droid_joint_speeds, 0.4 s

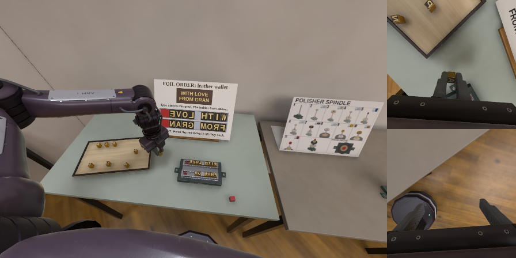R joints 6 16 69 98 1 -114 -48, 223 -640 86, 0 0 -100, -39 -92 0, 110. L joints 98 52 -113 108 -73 0 25, 445 237 100, 0 0 -100, 87 -50 0, 16. Torso joints 796. Base. Head 11 49. Camera 131 15 654, 64 13 -75, 20 -98 0

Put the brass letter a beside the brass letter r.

[0.00, 0.00, 0.00, 0.00, 0.00, 0.00, 0.00, 0.00, -0.03, -0.60, 0.04, 0.27, 0.04, -0.17, 1.78, 1.00, 0.000, 0.000, 0.000, 0.000, 0.00, 0.00]
